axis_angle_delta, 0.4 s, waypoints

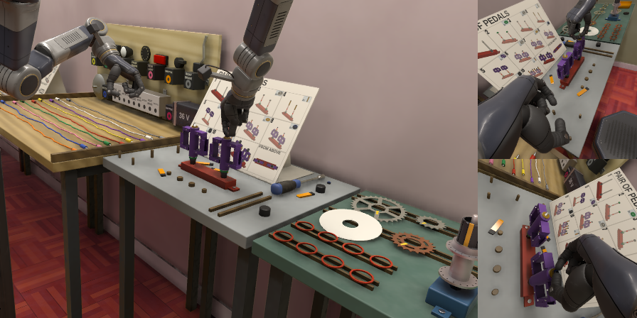R 464 -75 133, 0 0 -100, 55 83 0, 0, tips 17 35 106, 19 55 108, 7 44 68, -10 41 61, -22 40 55. L 369 265 178, -32 -34 -88, -72 69 0, 14, tips 18 -27 106, 17 -67 108, 6 -44 74, -10 -40 66, -21 -39 60. Base. Camera -260 -757 390, 72 63 -30, 68 -73 9

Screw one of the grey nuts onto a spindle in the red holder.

right position: 0.0 -0.1 0.0; rotation: 0.01 -0.01 -1.00 32.2; thumb: 0.2 1.4 -0.7; index: 0.3 -1.3 -0.8; middle: 0.0 0.0 -0.1; ring: 0.0 0.1 -0.1; little: 0.1 0.0 -0.1
left position: 0.0 0.0 0.0; index: 0.1 0.0 0.0; middle: 0.0 0.0 0.0; ring: 0.0 0.0 0.0; little: 0.0 0.0 0.0
base: 0.0 0.0 0.0
